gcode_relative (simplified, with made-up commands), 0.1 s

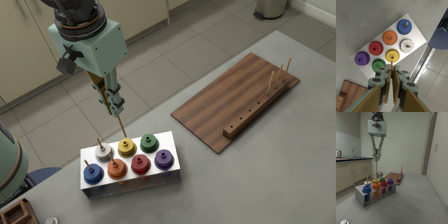R 373 -432 1079, 0 0 -100, -17 98 0, 4. Base. Camera 174 -884 1633, 39 48 -79, 70 -71 -9

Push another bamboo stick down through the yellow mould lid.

G91 G1 X0.0 Y0.0 Z0.0 A0.0 B0.0 C0.0 S0.0
